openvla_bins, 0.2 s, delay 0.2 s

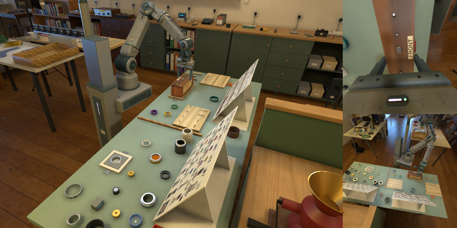R 91 -254 1465, -2 84 54, -91 -24 34, 77. Base. Camera 680, 2 -84 -54

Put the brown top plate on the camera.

128 129 128 128 128 128 156 128 128 128
